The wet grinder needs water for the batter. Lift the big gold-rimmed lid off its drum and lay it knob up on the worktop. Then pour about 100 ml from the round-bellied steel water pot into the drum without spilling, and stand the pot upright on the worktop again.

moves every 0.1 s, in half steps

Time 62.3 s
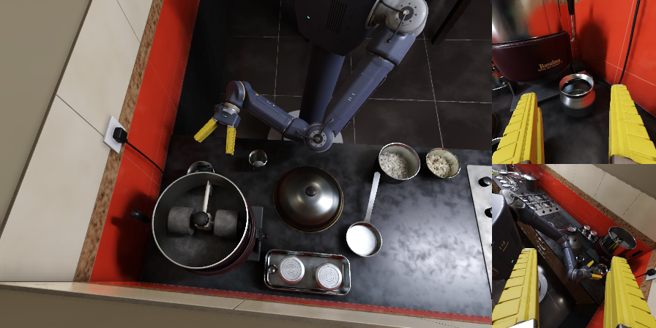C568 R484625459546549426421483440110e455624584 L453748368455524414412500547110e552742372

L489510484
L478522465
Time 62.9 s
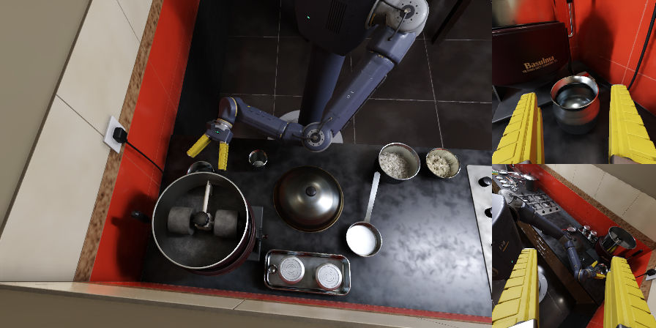C568 R484625459546549426421483440110e455624584 L444756354455524414411500546110e549736369

L473518450e485468486
L476514456
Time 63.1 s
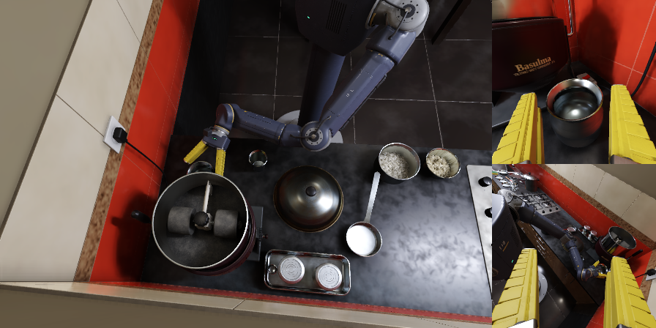C568 R484625459546549426421483440110e455624584 L441758348455524414411500546110e547732367

L479512463
L483508471
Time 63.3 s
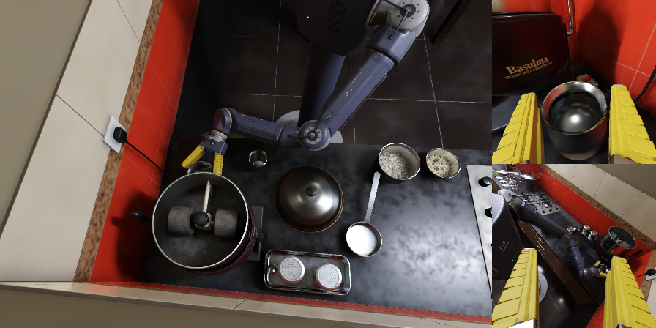C568 R484625459546549426421483440110e455624584 L439759344455524414412500547110e546730367

L491504483
hold
